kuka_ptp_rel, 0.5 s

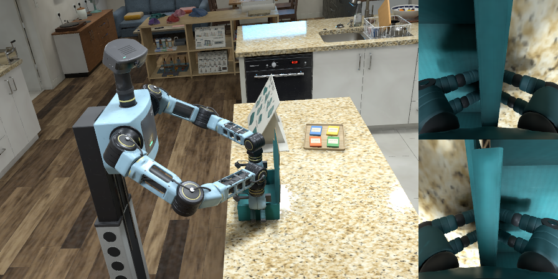R joints 55 24 -71 74 59 -84 -43, 519 -120 913, 0 0 -100, 0 100 0, 21, tips 19 -19 108, 19 19 108, -19 19 108, -19 -18 109. L joints 53 23 -67 74 56 -86 -45, 520 121 913, 0 0 -100, 0 100 0, 21, tips 19 19 109, 19 -18 108, -19 -18 108, -19 18 108. Torso joints 830. Base. Camera 529 -1412 1969, -11 88 -46, 99 7 -10

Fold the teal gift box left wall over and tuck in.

R: PTP_REL {A1 1.27, A2 0.91, A3 0.90, A4 2.65, A5 0.91, A6 -2.58, A7 0.98}
R: GRIP(32.4)
R: SET_thumb({thumb_x 0.0, thumb_y 0.9, thumb_z 0.3})
R: SET_index({index_x 0.0, index_y -2.0, index_z 0.1})
R: SET_middle({middle_x 0.0, middle_y -2.3, middle_z -0.1})
R: SET_ring({ring_x 0.0, ring_y 1.4, ring_z 1.2})
L: PTP_REL {A1 1.12, A2 0.95, A3 0.85, A4 2.81, A5 0.88, A6 -2.61, A7 1.07}
L: GRIP(32.0)
L: SET_thumb({thumb_x 0.0, thumb_y -1.1, thumb_z 0.1})
L: SET_index({index_x 0.0, index_y 1.0, index_z 0.6})
L: SET_middle({middle_x 0.0, middle_y 0.9, middle_z 0.2})
L: SET_ring({ring_x 0.0, ring_y -1.9, ring_z 1.2})
